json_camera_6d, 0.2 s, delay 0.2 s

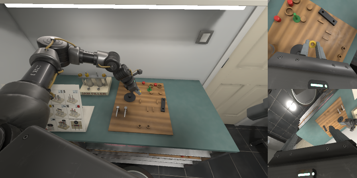R 249 68 150, -11 56 82, -83 -51 24, 110. L 34 18 703, 49 52 70, 20 71 -67, 23. Base. Head 21 46. Camera 644, 0 -69 -72
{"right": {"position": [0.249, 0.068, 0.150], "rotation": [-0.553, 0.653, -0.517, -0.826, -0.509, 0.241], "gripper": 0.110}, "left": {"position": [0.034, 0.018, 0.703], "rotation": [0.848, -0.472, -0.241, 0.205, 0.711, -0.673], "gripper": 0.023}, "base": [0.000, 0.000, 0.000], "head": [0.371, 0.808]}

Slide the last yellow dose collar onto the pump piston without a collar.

{"right": {"position": [0.249, 0.068, 0.150], "rotation": [-0.553, 0.653, -0.517, -0.826, -0.509, 0.242], "gripper": 0.110}, "left": {"position": [-0.056, -0.034, 0.710], "rotation": [0.847, -0.476, -0.236, 0.212, 0.710, -0.671], "gripper": 0.014}, "base": [0.000, 0.000, 0.000], "head": [0.369, 0.807]}
